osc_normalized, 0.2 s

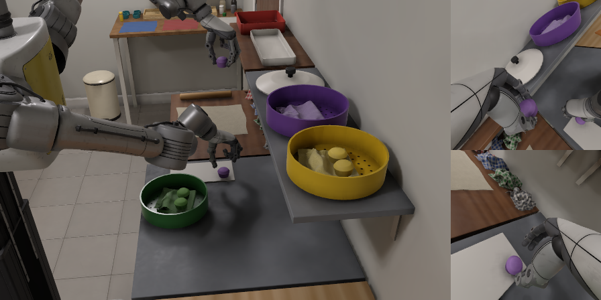R 548 302 72, 0 0 -100, 91 42 0, 57, tips 13 14 134, 26 87 136, 7 88 135, -11 43 71. L 561 390 403, 0 0 -100, -94 34 0, 31, tips 14 -25 134, 26 -73 136, 7 -73 135, -11 -44 65. Base. Camera 464 -963 919, 6 84 -54, 100 -9 -3

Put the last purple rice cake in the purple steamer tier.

[0.005, -0.005, -0.066, 0.000, 0.000, 0.000, -0.10, 0.000, 0.000, 0.000, 0.000, 0.000, 0.000, 0.000, 0.000, 0.000, 0.000, 0.000, 0.000, 0.029, -0.092, 0.102, 0.000, 0.000, 0.000, 0.68, -0.006, -0.001, -0.002, 0.000, 0.000, 0.000, 0.000, 0.000, 0.000, 0.000, 0.000, 0.000, 0.000, 0.000, 0.000]
